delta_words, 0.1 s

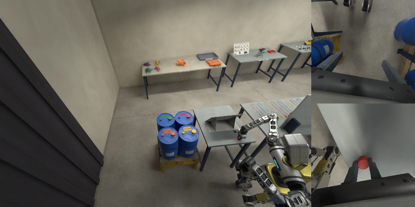R 928 1511 932, 0 100 0, 0 0 100, 28. L 555 1147 394, 0 100 0, -20 0 -98, 110. Base. Camera 1532, -6 66 75, 100 9 0

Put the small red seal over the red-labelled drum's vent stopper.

R up 7 close 13 L right 0 B500500500
